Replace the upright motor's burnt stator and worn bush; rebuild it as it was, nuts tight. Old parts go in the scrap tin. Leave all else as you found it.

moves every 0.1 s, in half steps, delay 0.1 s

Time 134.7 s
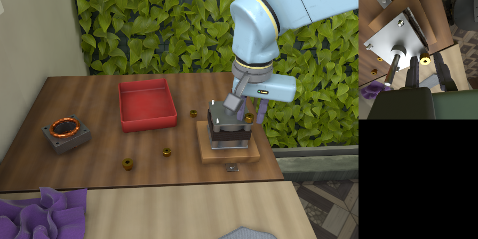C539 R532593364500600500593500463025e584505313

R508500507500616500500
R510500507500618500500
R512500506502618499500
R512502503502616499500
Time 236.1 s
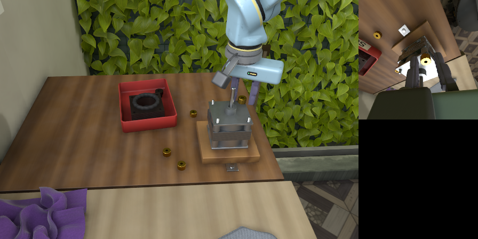C539 R531594379500600500597500477026e569494325

R502500489500384500500
R504500489500384500500
R507500490500384500500
R510500490500382500500
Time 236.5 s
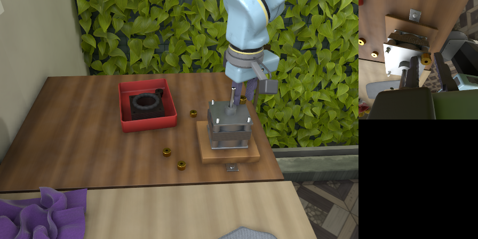C539 R532594377500600500580500560026e575490332

R511498492500382500500
R510500497500384500500
R512500499500384500500
R513500500500382500500
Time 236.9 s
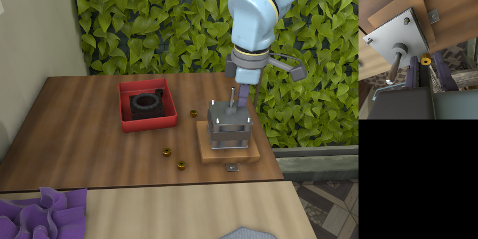C539 R534593375500600500503500600026e582487339

R512500503500382500500
R510500507500384500500
R510500510500384500500
R508500511500382500500
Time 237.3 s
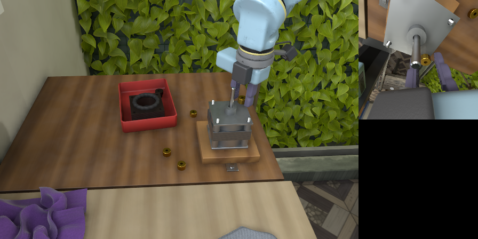C539 R536593376500600500425500566026e588486347

R504500512500386500500
R501500512500388500500
R497500510498402501500
R495500506497422500473
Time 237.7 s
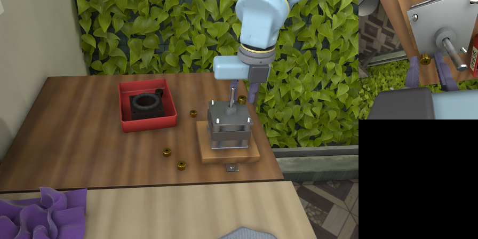C539 R537593379500600500401500487026e593487355

R494500502500454500500
R494500499
R498500497500520500500
R499500496500552500500e486494478
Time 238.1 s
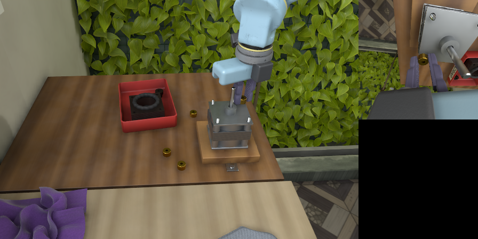C539 R536593379500600500408500461016e594488358

R500500493500582500500
R498500491500606500500
R497500492500618500500
R495500494500618500500
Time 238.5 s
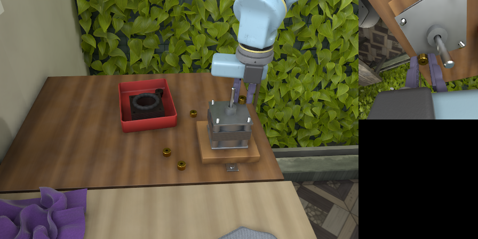C539 R536593378500600500403500525016e591487353

R494500495500620500500
R494500495500620500500
R492500496500620500500
R492500499500618500500
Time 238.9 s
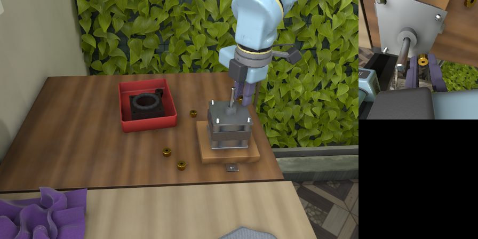C539 R535593377500600500459500591016e586487345

R492500499500618497500
R491500502500618497500
R492500503500618500500
R494500505500618500500
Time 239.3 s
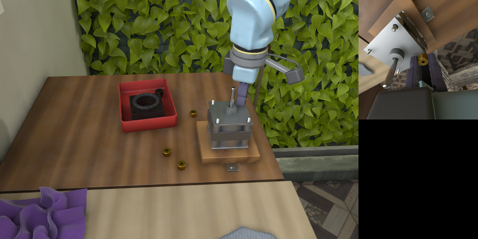C539 R533593377500600500545500589016e580488338

R495500506500618500500
R496500508500618500500
R498502507500616500500
R500502507502618499500e464522459
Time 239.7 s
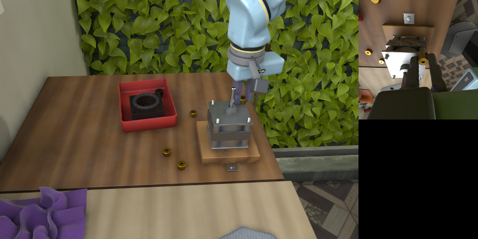C539 R532593378500600500598500522016e574490331

R502502506500618500500
R503500508500616500500
R505500506500618500500
R505500504500618500500
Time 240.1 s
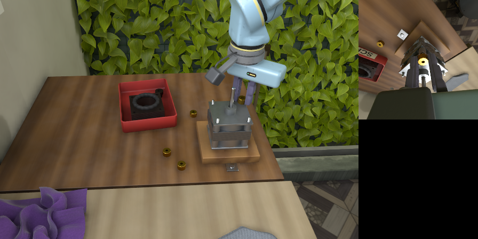C539 R533594380500600500579500438016e567495323

R507500502500618500500
R508502501500616500500
R507502500500616500500
R508500497500618500500
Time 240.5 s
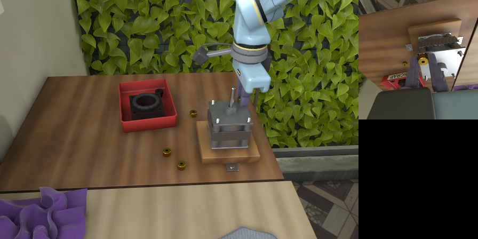C539 R534594380500600500501500400016e560501315

R506500495500618500500
R506500495500616500500
R504500495500600500500
R502500496500578500500
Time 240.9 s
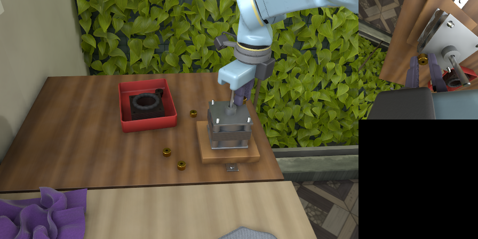C539 R536594380500600499425500434016e553511307

R500500497500548500500
hold
hold
R500500500500498500510
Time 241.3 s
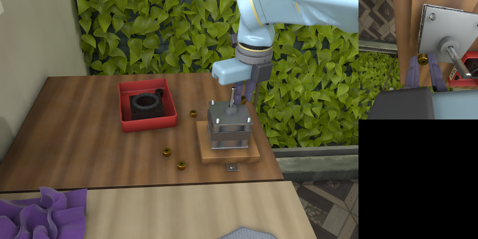C539 R536594379500600499409500460016e550517304

R501500502500494500500
R501500504500470500500
R502502509500440500500
R500502510500412500500
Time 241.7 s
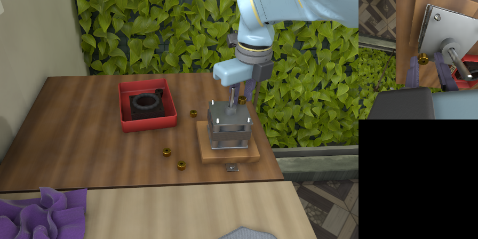C539 R536594380500600500416500446026e550515304

R493500508500392500500
R489498506500384500500
R488500504500382500500
R488500501500382500500
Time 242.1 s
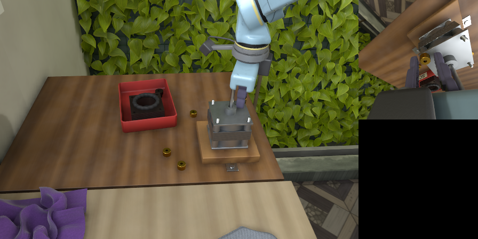C539 R535594381500600500480500402026e557506312

R489500498500382500500
R489498496500384500500
R490500493500384500500
R492500489499382498500
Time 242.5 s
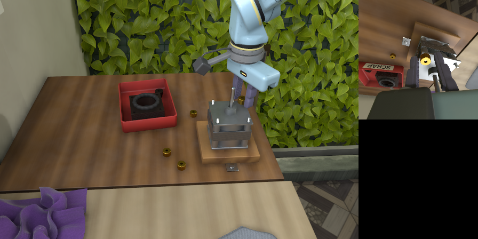C539 R532594381500600500564500423026e564498320

R494500489499384498500
R496500488500384500500
R499500488500384500500
R503500488500382500500
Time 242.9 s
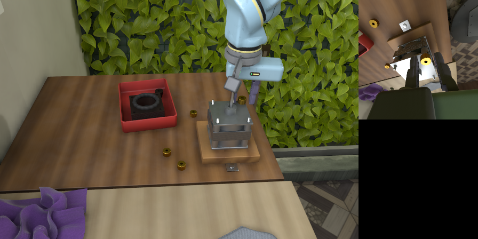C539 R531594378500600500600500501026e571493328

R506500488500384500500
R507498490500384500500
R508500491499384498500
R511500494499382498500
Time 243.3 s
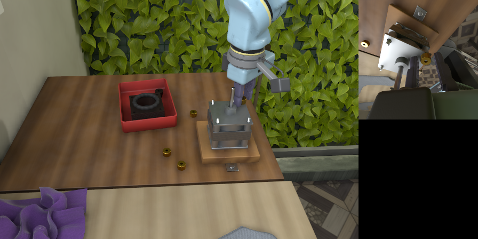C539 R532594376500600500563500578026e577489335

R512500496500382500500e525490526
R512498499498382501500e526492525
R513500500498382501500e527494532
R512502506500384500500
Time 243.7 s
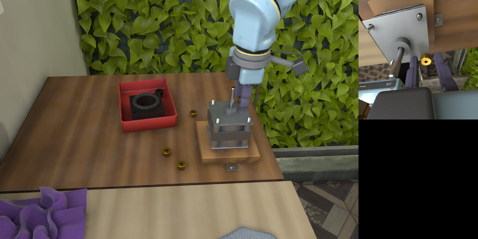C539 R535594375500600500479500598026e583487341

R510500507500384500500
R509500508500384500500
R507500510498384501500
R504500512498384501500
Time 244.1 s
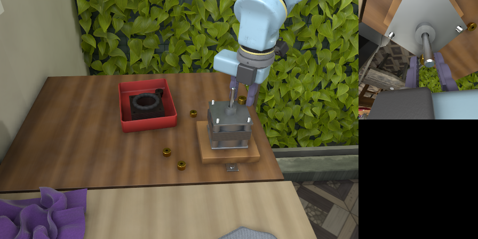C539 R537594377500600500411500546026e589486349

R501500512500388500500
R497500510500404500500
R494500505500426500473
R494500502500456500500
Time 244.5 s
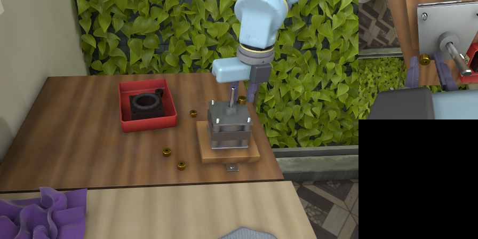C539 R537594379500600500404500471026e593488356

R496500501500486500500
R499500498500518500500
R499500498500544500500
R499500496500576500500
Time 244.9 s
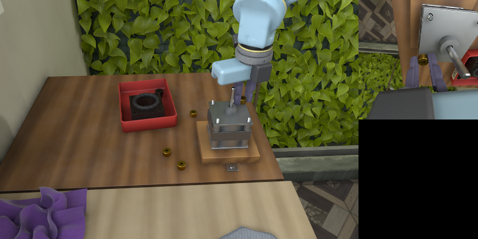C539 R536594379500600500405500468016e593488357

R498500494500604500500
R497500492500616500500
R495500494500618500500
R495500494502618499500
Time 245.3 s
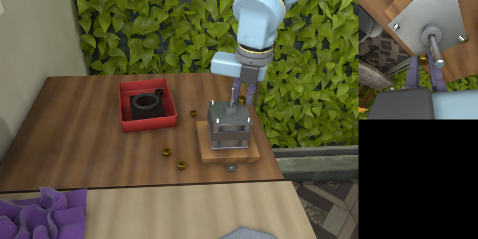C539 R536594377500600499409500542016e590487352

R494500495502620499500
R493500498502620499500
R492500499500616500500
R493500500500618500500
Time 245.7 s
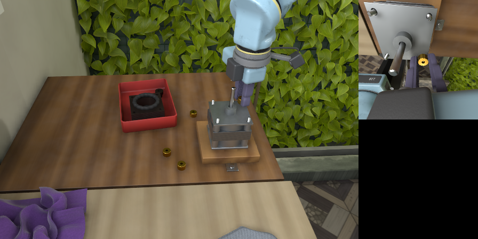C539 R534594376500600500476500597016e585487344

R491500502502618499500
R492500503502618499500
R494500505500618500500
R496500505500616500500
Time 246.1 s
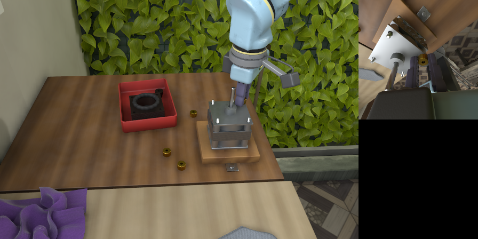C539 R533594377500600500560500580016e579488337

R496500505500618500500
R498500507500618500500e466518461
R500500507499618498500
R502500506499618498500
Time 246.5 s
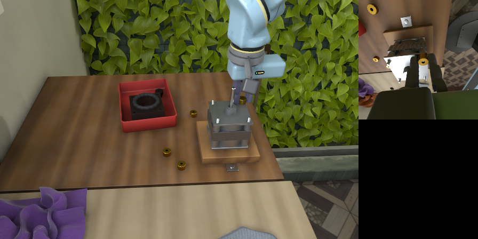C539 R532594378500600500600500504016e573491330

R505500504500616500500
R507500502500616500500
R509500498500618500500
R509500496499618498500
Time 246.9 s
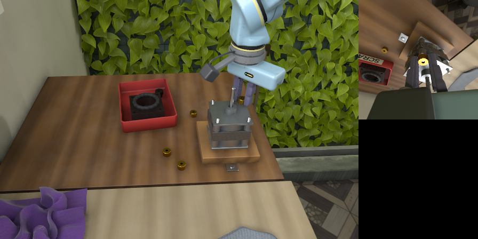C539 R533594380500600500566500425016e566496322

R507500492499618498500
R506500491499618498500
R503500490498616501500
R502500489498616501500
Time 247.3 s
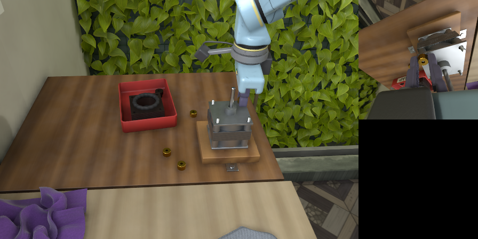C539 R535594380501600500484501401016e559503313

R499500488498618501500
R497500490498618501500
R494500489500616500500
R494502489500592500500
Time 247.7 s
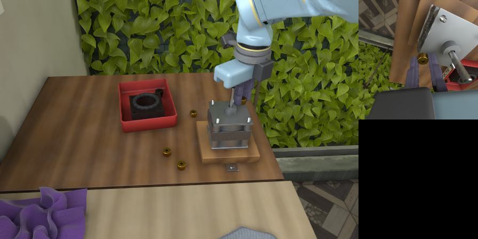C539 R536594380501600500413501450016e551514305

R493502490500564503500
R491502492498536501500
R499500498500490500500
R498500501500478500500
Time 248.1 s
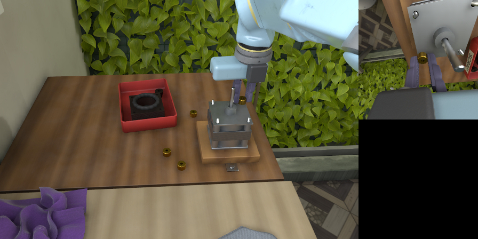C539 R536594379501600501401502487016e547522301

hold
hold
hold
R500500500498498501510
hold
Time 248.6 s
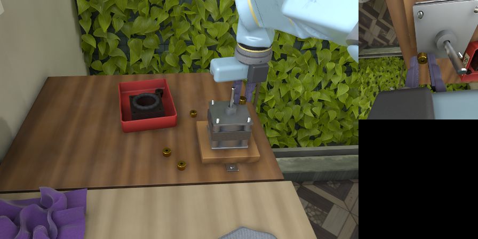C539 R536594379501600501402501479015e548521301

R503500500
R506498501
R506482501499498498500
R500466503499492498500
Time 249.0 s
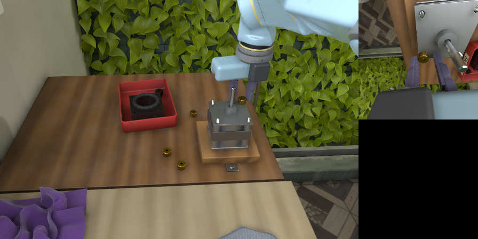C539 R537593379501600501402501479025e548520302

R484464505500470500500
R466472508500442500500
R450488507500414500500
R440502507500394500500
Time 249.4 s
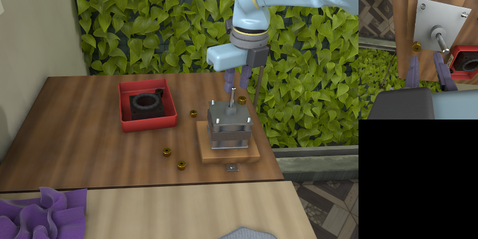C539 R532586380501600501413501450025e551514304

R438510504500386500500
R437514500498384501500
R441516494498384501500
R443520490498384501500
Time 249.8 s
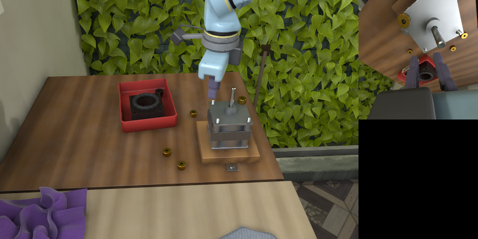C539 R518588381500600500482500402025e554509313

R447520482500386500500
R448520477500384500500
R450520470500382500500
R452522466498384501500
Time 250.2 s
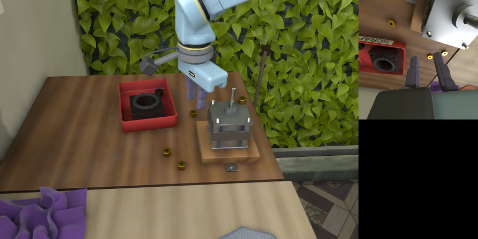C539 R506593377500600500564500423025e555508320

R454524459498384501500
R458526457500386500500
R461530454500390500500
R465536454500398500500
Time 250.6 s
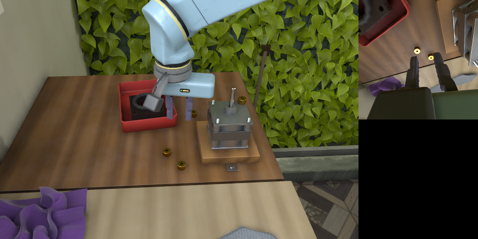C539 R497598368500600499600500499025e555509325

R473540460501418502500
R483540470501442502500
R491538484500468500500
R496532495
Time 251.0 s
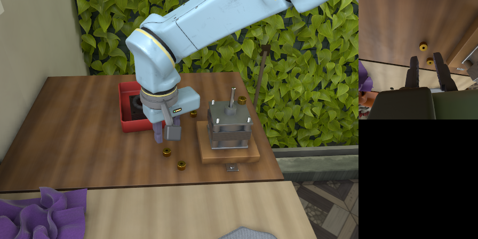C539 R492607360500600499586500552025e553512327

R500518500500498500500
hold
hold
R503516500
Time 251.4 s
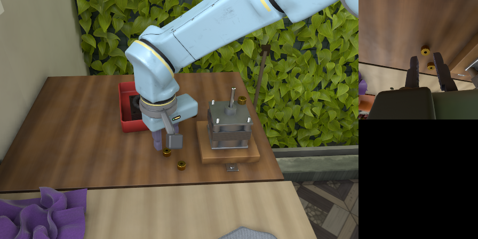C539 R491610360500600499584500554025e552515327

R503530500
R503532500
R501524502
R504514502
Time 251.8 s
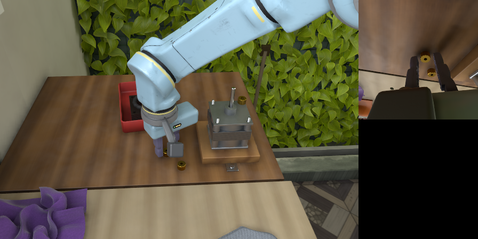C539 R492615360500600499584500554025e550517328

R505504504
R505498504
hold
hold
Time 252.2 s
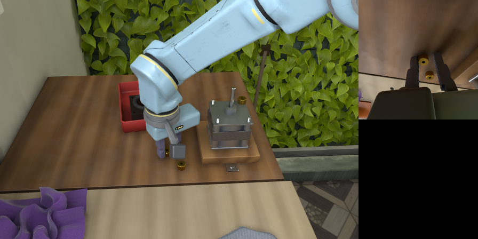C539 R493616361500600499584500554025e550517329

R500500500500500500474
hold
hold
hold
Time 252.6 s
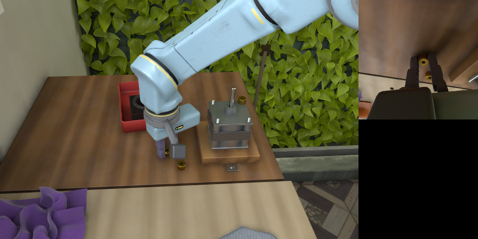C539 R493616361500600499584500554017e550517329

hold
hold
R502480499500496500500
R504460499500486500500
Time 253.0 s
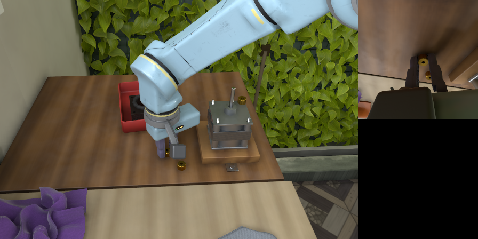C539 R493616361500600499584500554016e550517329

R513448500500458500500
R520448503500426500500
R527450502500404500500
R531456504500392500500
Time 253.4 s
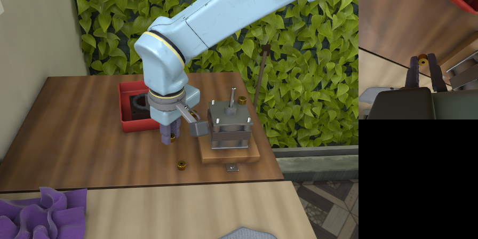C539 R496605361500600500556500583016e556510331

R532460503500388500500
R532464503498388501500
R531466502498388501500
R531468504500388500500
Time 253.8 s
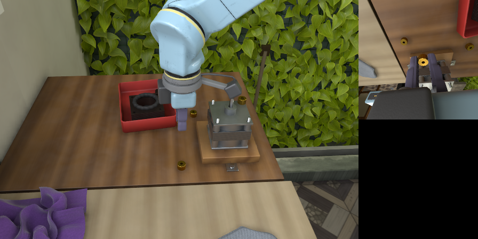C539 R503597362500600499476501597016e565501338

R531468504500386500500
R532470503500386500500
R531470504498388501500
R530472503500392500500
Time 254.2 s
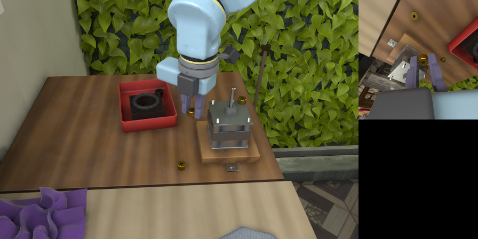C539 R510590362500600500411500545016e575494345

R530474503500394500500
R528476501500394500500
R530480503498394501500
R528488504498398501500
